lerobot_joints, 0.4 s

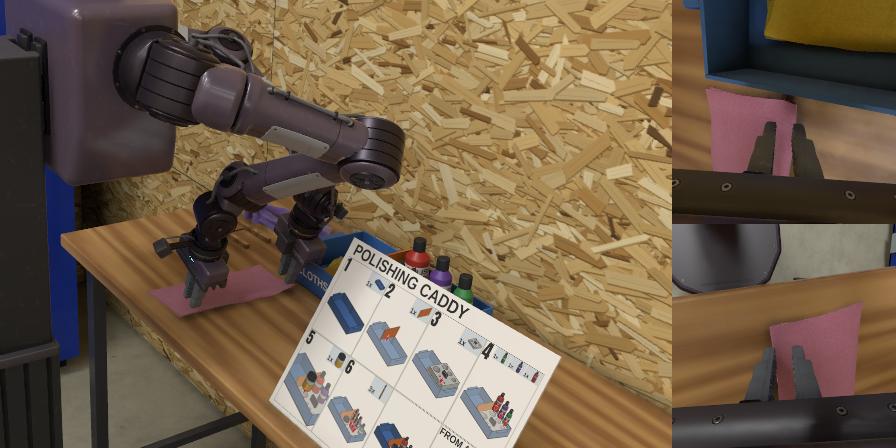R joints 71 26 -124 119 -35 -32 -15, 232 8 44, 0 35 -94, 0 94 35, 15. L joints 79 -14 -125 58 -77 2 -14, 446 8 44, 0 35 -94, 0 -94 -35, 15. Torso joints 877. Base. Camera -494 -1306 846, 58 72 -39, 80 -60 8
{"right_j1.pos": 71.4, "right_j2.pos": 25.7, "right_j3.pos": -124.1, "right_j4.pos": 119.4, "right_j5.pos": -34.8, "right_j6.pos": -32.2, "right_j7.pos": -14.6, "right_grip.pos": 14, "left_j1.pos": 79.1, "left_j2.pos": -14.0, "left_j3.pos": -124.5, "left_j4.pos": 58.0, "left_j5.pos": -76.9, "left_j6.pos": 2.1, "left_j7.pos": -14.0, "left_grip.pos": 14, "t1.pos": 877.1, "forward.pos": 0.0, "left.pos": 0.0, "turn_left.pos": 0.0}

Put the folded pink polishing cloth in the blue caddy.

{"right_j1.pos": 73.6, "right_j2.pos": 18.0, "right_j3.pos": -117.0, "right_j4.pos": 118.6, "right_j5.pos": -54.5, "right_j6.pos": -29.1, "right_j7.pos": 6.4, "right_grip.pos": 18, "left_j1.pos": 83.2, "left_j2.pos": -0.7, "left_j3.pos": -118.0, "left_j4.pos": 74.7, "left_j5.pos": -72.9, "left_j6.pos": -1.3, "left_j7.pos": -7.2, "left_grip.pos": 20, "t1.pos": 877.1, "forward.pos": -0.1, "left.pos": -0.1, "turn_left.pos": 0.0}
